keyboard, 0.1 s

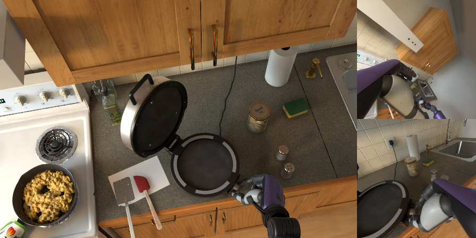R 147 1484 469, -61 74 28, 60 21 77, 8, tips 27 57 217, 27 104 219, 12 79 110, -17 75 98, -39 73 89. L -611 862 125, 98 17 -7, -7 -4 -100, 168, tips 26 18 216, 37 -182 218, 7 -183 219, -22 -184 213, -49 -181 180. Camera 1533, -6 88 47, 100 7 0

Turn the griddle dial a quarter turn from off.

R> k3 j3 x8
